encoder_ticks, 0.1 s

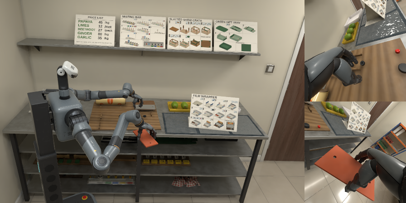R joints 3 63 3 138 49 -87 42, 486 -303 201, -1 0 -100, 100 -1 -1, 84, tips 16 -4 124, 28 97 125, 6 97 125, -17 97 121. L joints 48 45 -39 90 37 -76 48, 703 219 144, -1 0 -100, -99 -11 1, 39, tips 16 -19 123, 26 -74 124, 6 -74 124, -13 -40 67. Torso joints 676. Base. Camera -223 -1484 1131, 48 76 -43, 86 -51 6
2084,2766,2078,3624,2609,1056,2530,84,16,-4,124,28,97,125,6,97,125,-17,97,121,2591,2562,1601,3077,2469,1178,2597,39,16,-19,123,26,-74,124,6,-74,124,-13,-40,67,676,0,0,2048

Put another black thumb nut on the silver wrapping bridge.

2085,2766,2077,3623,2610,1056,2530,70,18,32,124,27,77,126,6,87,125,-18,92,122,2617,2529,1584,2991,2468,1220,2570,39,17,-19,123,26,-74,124,6,-74,124,-13,-40,67,676,0,0,2048
